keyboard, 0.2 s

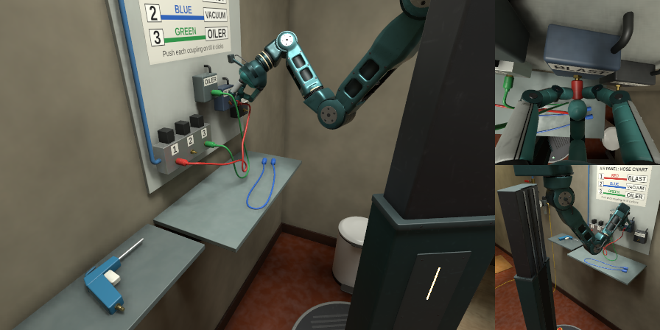R -36 243 962, -45 85 28, 72 17 67, 19, tips 0 -16 147, 14 8 149, 18 -11 99. Base. Camera 502, -1 45 89, 100 2 0

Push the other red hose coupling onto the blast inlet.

> a3 w2 x15 thumb 0 -5 0
